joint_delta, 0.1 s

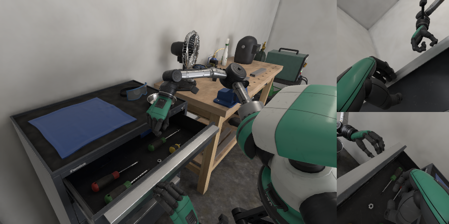R joints 11 119 26 108 142 -63 -35, 494 -242 980, 0 -1 -100, 51 86 -1, 10, tips 18 29 106, 17 65 108, 7 43 74, -10 40 66, -21 39 60. L joints 91 49 -105 129 -75 -57 131, 495 -45 894, 70 -69 -16, -11 11 -99, 34, tips 15 -22 125, 21 -71 125, 4 -71 125, -13 -73 122, -27 -75 109. Torso joints 97. Camera 523 317 1398, -8 -86 -50, -100 7 4

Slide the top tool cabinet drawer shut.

R498499500498500500497501t500500500i500500500m500500500r500500500l500500500 L499444522443526511498501t500500500i500498500m500499500r500500500l500499500
